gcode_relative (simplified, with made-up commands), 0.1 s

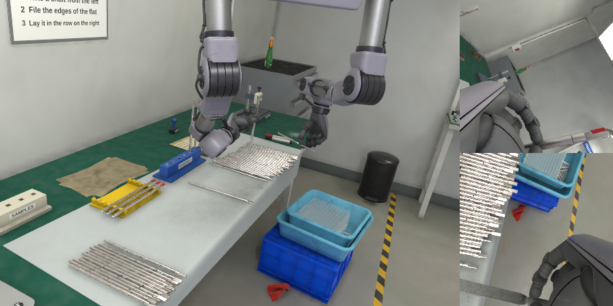R 240 -206 176, -32 65 -69, 27 -64 -72, 0, tips 15 34 109, 21 52 110, 5 45 63, -12 43 56, -28 40 51. L 260 -28 286, 8 -95 30, -100 -8 1, 0, tips 15 -37 108, 21 -53 109, 5 -45 63, -12 -43 56, -28 -40 51. Base. Camera -938 417 646, 89 -27 -38, -24 -96 11

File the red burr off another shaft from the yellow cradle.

T1 G91 G1 X-9.2 Y9.1 Z4.9 A2.7 B2.5 C-1.1 S0.0
